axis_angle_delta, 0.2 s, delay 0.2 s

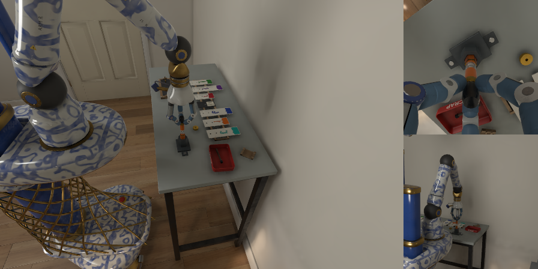R 438 43 132, 0 0 -100, 81 59 0, 12, tips 0 -14 146, 12 7 145, -13 7 146. Base. Camera 445 -552 620, 8 72 -68, 100 -9 3

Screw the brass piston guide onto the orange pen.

position: 0.0 0.0 0.0; rotation: 0.00 0.00 -1.00 51.0; gripper: 0.0; thumb: 0.0 0.7 -0.3; index: -0.8 -0.5 -0.4; middle: 0.9 -0.5 -0.5
base: 0.0 0.0 0.0
